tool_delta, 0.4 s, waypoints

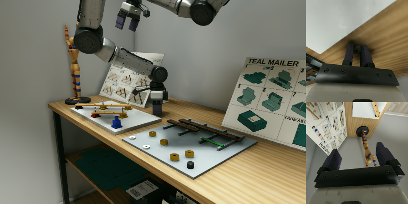R -128 -60 1193, -35 93 13, -50 -6 -86, 94. L 18 319 1045, 0 100 0, 8 0 100, 21. Camera 336, 0 25 97, 100 1 0

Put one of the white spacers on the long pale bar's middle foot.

R500500500 L514502447500500500480
